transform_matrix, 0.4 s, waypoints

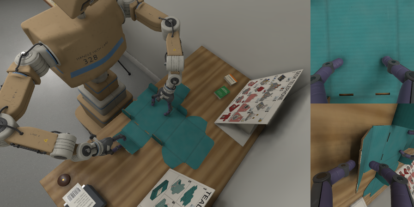R 473 -237 881, 19 64 -74, -7 77 64, 25, tips 0 -21 146, 0 21 147. L 486 42 858, 0 -35 -94, -100 0 0, 75, tips 0 47 146, 0 -45 146. Base. Camera 694 -359 1755, -24 40 -88, 76 64 8
right matrix: -0.978 -0.075 0.194 0.473 0.068 0.765 0.640 -0.237 -0.196 0.639 -0.744 0.881; gripper: 0.025; thumb: 0.000 -0.021 0.146; index: 0.000 0.021 0.147
left matrix: 0.003 -1.000 0.005 0.486 -0.936 -0.004 -0.352 0.042 0.352 -0.004 -0.936 0.858; gripper: 0.075; thumb: 0.000 0.047 0.146; index: 0.000 -0.045 0.146
base: 0.000 0.000 0.000

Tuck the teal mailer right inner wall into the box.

right matrix: -0.978 -0.074 0.194 0.473 0.069 0.765 0.640 -0.237 -0.196 0.639 -0.744 0.881; gripper: 0.016; thumb: 0.000 -0.017 0.146; index: 0.000 0.016 0.147
left matrix: 0.004 -1.000 -0.006 0.484 -0.939 -0.002 -0.344 0.043 0.344 0.007 -0.939 0.848; gripper: 0.078; thumb: 0.000 0.046 0.146; index: 0.000 -0.048 0.148
